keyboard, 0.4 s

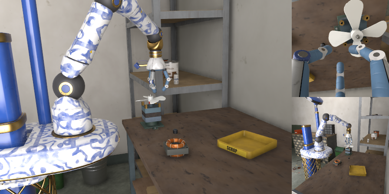R 43 226 1206, 1 100 -1, 44 0 90, 41, tips 0 -28 146, 25 14 146, -25 14 146. Base. Camera 420, -1 21 98, 100 5 0

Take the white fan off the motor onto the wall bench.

> a27 f22 w35 x1
